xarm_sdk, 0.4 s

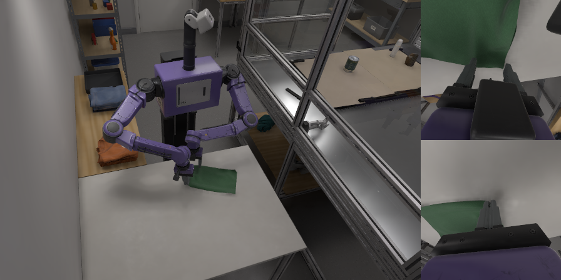R 447 -155 37, 9 13 -99, -54 -83 -16, 2. L 342 -74 32, 1 3 -100, -51 -86 -3, 62. Base. Camera 1357 -528 1329, -63 34 -70, 41 91 7
right.set_servo_cartesian([447.1, -155.1, 36.5, -171.1, -0.1, -33.0])
right.set_gripper_position(22)
left.set_servo_cartesian([342.1, -74.3, 31.6, -178.2, 0.1, -31.0])
left.set_gripper_position(564)
base.move(0.0, 0.0, 0.0)

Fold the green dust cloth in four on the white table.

right.set_servo_cartesian([446.9, -154.8, 36.6, -171.0, -0.1, -33.1])
right.set_gripper_position(47)
left.set_servo_cartesian([338.9, -79.9, 14.1, -178.2, 0.1, -31.0])
